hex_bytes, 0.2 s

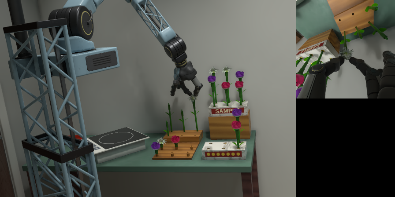R 177 417 1922, 25 90 35, -75 -5 66, 14, tips 0 -16 175, 30 112 167, 0 21 179, -30 111 167. Camera 666, -3 21 98, 99 13 0

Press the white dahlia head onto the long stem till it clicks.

7EC8027D8800800800FFF8008137F18007F38068007E07FA8007E3817
